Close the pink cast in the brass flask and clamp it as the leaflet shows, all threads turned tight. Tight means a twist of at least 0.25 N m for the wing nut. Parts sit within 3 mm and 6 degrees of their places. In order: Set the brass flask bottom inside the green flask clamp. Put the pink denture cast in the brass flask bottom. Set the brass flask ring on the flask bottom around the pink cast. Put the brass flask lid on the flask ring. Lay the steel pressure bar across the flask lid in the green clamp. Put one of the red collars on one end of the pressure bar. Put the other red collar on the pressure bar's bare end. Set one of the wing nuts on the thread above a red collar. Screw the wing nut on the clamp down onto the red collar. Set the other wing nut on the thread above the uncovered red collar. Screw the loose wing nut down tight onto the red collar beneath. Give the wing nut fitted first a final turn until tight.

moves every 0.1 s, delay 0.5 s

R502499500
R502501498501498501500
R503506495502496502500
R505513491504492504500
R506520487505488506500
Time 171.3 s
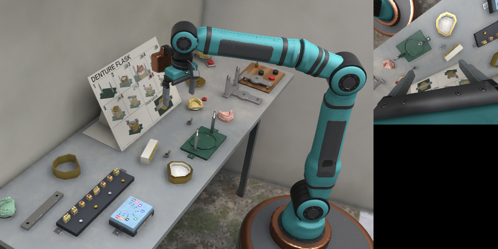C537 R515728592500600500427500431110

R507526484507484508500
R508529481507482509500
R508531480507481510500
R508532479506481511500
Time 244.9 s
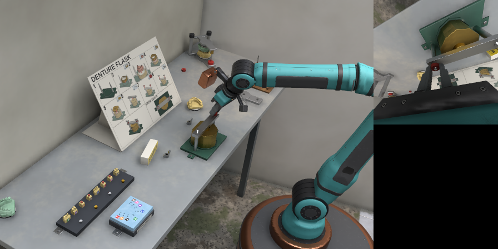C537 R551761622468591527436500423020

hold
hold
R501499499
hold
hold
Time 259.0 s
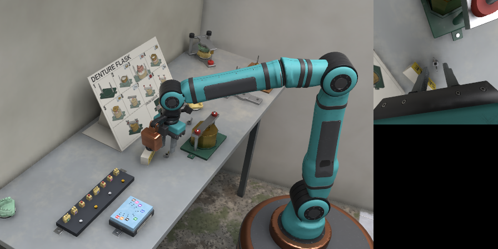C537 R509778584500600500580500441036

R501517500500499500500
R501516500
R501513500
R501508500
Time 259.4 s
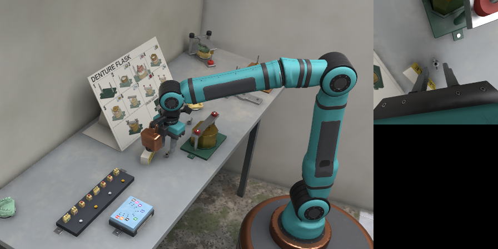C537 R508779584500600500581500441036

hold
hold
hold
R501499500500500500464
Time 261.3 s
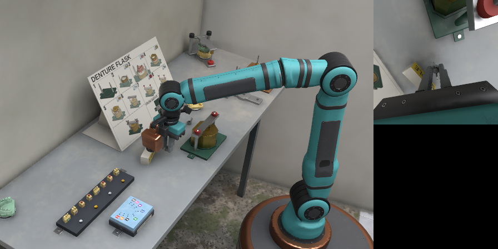C537 R509774584500600500583500444017

R532483508500476500500
R533486508500476500500
R532489508501476500500
R529494508501478499500
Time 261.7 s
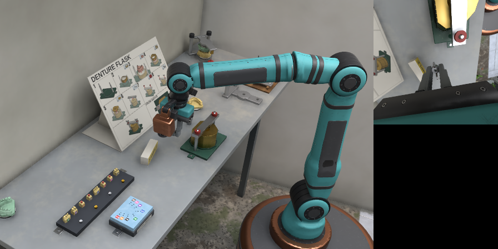C537 R517759586500600500593500463017

R523499506501483499500
R516505504500488499500
R510505502500493500500
R506503501
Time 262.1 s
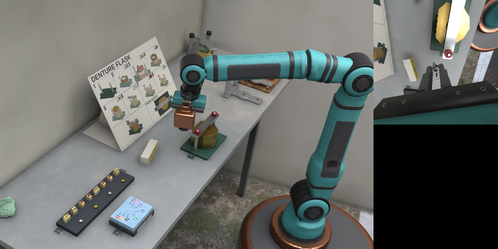C537 R527753589500600500599500490017

hold
R502500500
hold
hold
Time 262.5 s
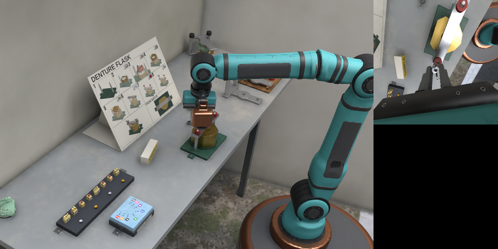C537 R534753591500600501600500509017

hold
R502504501
R502509501
R502512501
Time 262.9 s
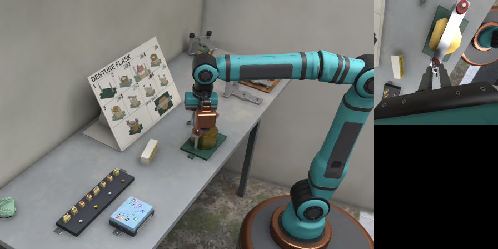C537 R535754591500600501599500511017

R501511500500503500500
R501507500500522500500
R501503500500544500500
R501501500501561501500
R501501500501568501500
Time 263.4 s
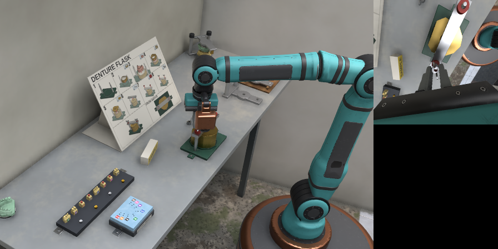C537 R535757591500600501599500511017

R501501500500571501500
R501501501500572500500
R501501501500572500500
R501501501500572500500
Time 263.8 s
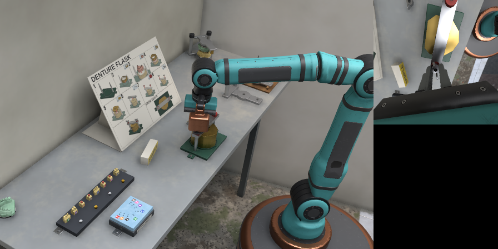C537 R535759592501600501596500473017

R501501501500571500500
R501501501501571500500
R501501501501571500500
R501501501501572500500
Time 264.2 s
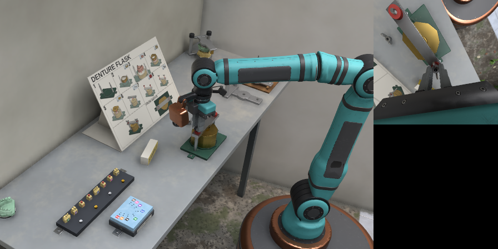C537 R535759592501600500546500411017

R501501501501572500500
R501501501501572500500
R501500501501563500500
R501500501500542500500
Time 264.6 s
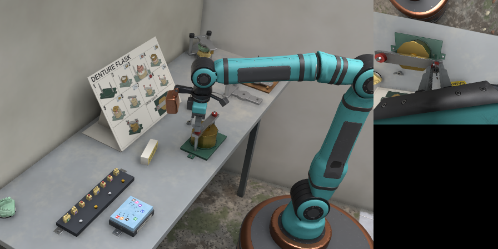C537 R535759592501600499468500405017

hold
R501500501501508500500
hold
hold
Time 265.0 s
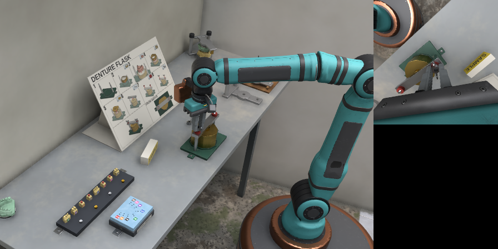C537 R535759592500600499410500457017

hold
R501500501500500500511
hold
hold
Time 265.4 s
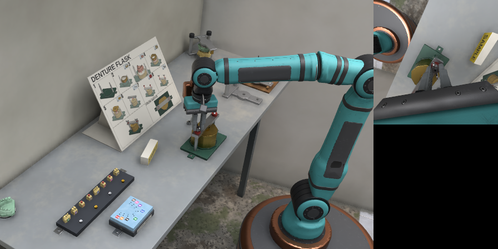C537 R535759592500600499403500475017

hold
hold
hold
R501491499501500501500
R501484499
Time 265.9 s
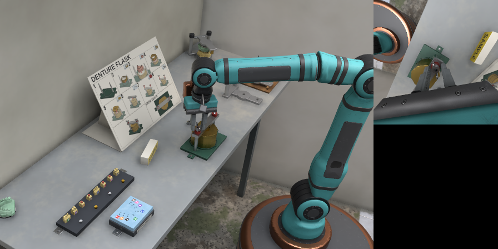C537 R535759592501600499403500475028

R497480498
R492482497500499500472
R487489496500495500500
R486498496500490500500
R490504500500487500500
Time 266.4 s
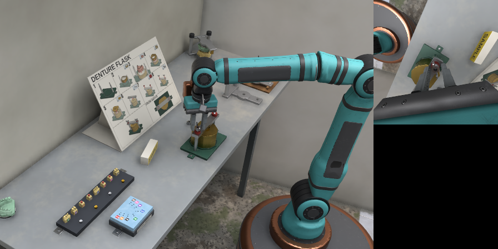C537 R535757592500600500403500475028

R496507506500485500500
R503506513500485500500
R509504517500485500500
R518502515500485500500
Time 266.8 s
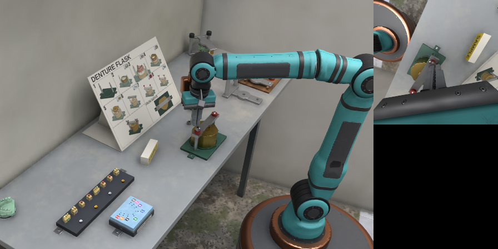C537 R531753591500600500405500470000

R526500509500485501500
R529499498501484500500
R526499486501484500500
R513499476500484500500
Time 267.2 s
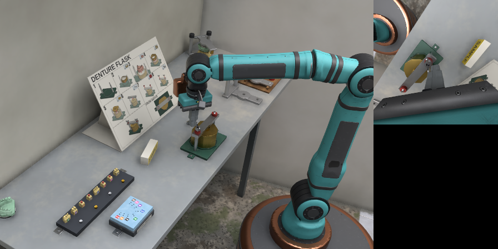C537 R530756594500600500411500454000

R502499471500485499500
R487499477500485499500
R476499487500485499500
R473500499499484500500
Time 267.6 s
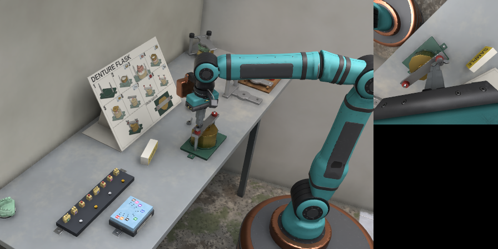C537 R538756595499600500420500439000

R478500515499484501500
R490500525499484501500
R502500528499484501500
R518499521500485501500
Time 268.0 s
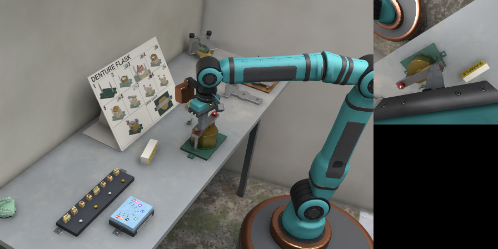C537 R536756588500600501432501427000

R527498513501485501500
R528498496501485501500
R523498482501484500500
R511499474500484500500
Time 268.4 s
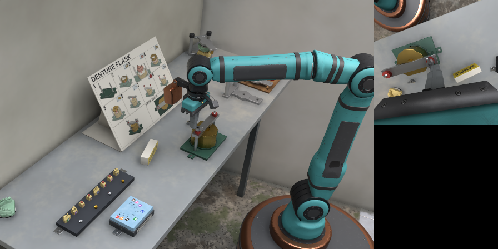C537 R531756593501600499447500415000

R496500472500484499500
R482500480500485499500
R474500490500485500500
R475500506499485500500
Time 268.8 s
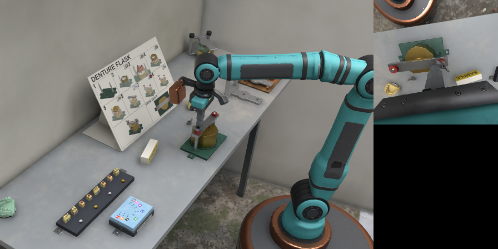C537 R538756594499600500462500407000

R480499518499484501500
R491499525499484501500
R508499527500485501500
R521499519500485501500
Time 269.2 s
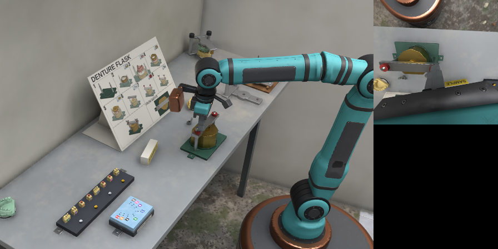C537 R535756588501600501479501402000

R529499507501485501500
R527499491501484500500
R521498480501484500500
R505499473500484500500
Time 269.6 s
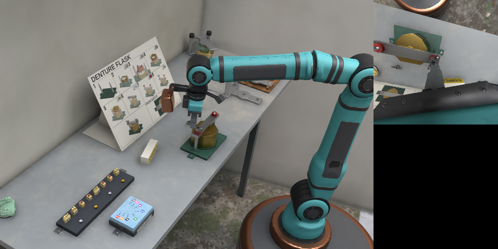C537 R531757594500600500497500400000

R492499473500485499500
R480499483500485499500
R473500496499485499500
R475500509499484500500
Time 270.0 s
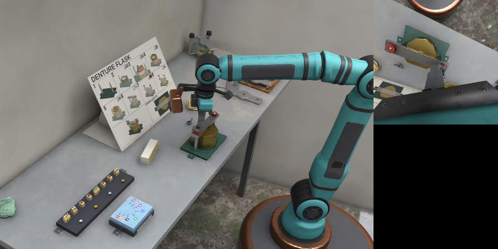C537 R539756594499600500515501401000

R481500519499484501500
R499499526500484501500
R512500526500485501500
R524499515500485501500
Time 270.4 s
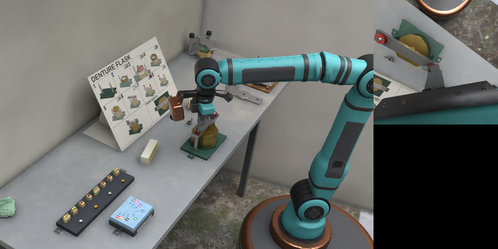C537 R535756588501600501532501405000

R530499503500485501500
R526498490500484500500
R518499480500484500500
R508499477500484499500
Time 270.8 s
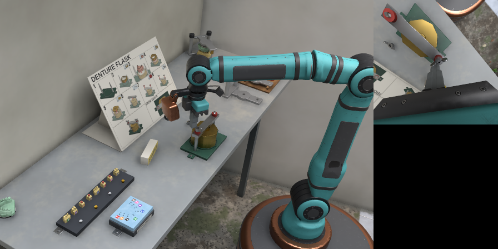C537 R531757594500600500549500413000

R501498480500485500500
R497492487500485500500
R496486495500485500540
R494483502499485500540
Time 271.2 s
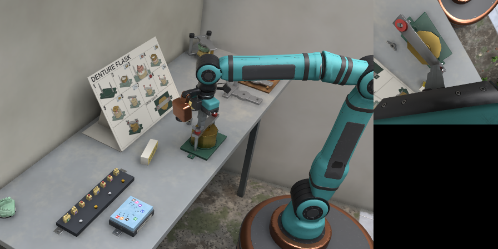C537 R539757594499600500563500423000

R492485507499486500530
R492490507500490500500
R495493505500494500500
hold
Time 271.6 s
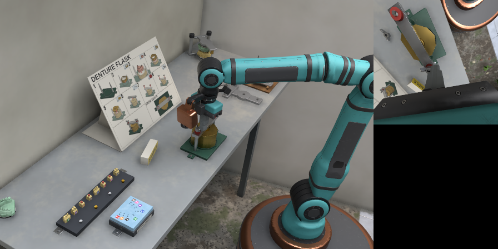C537 R539755589500600501576501435012

R500497501
hold
hold
hold
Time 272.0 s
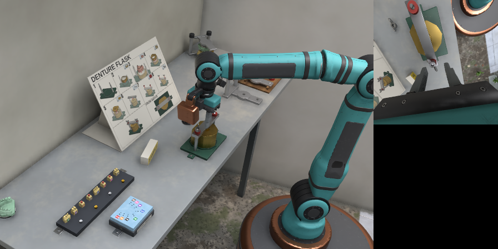C537 R536752591500600500584500446042

R501493507
R500489515
R498494530
R495504543
R494516554
R494523560
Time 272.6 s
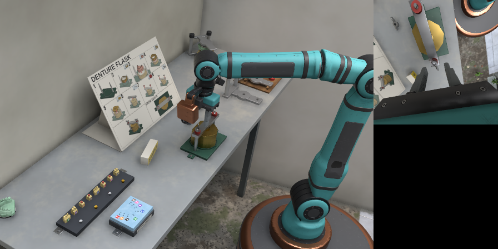C537 R536751591500600500584500446042

R494526561
R494528561
R494529557
R495532552
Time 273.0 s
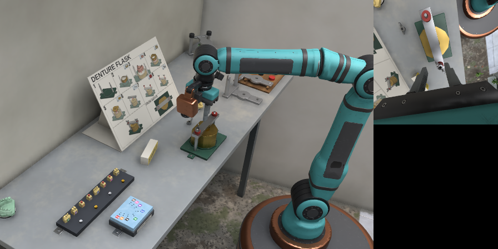C537 R534750601500600500584500446042

R497535542
R498537532
R499533521
R500527511
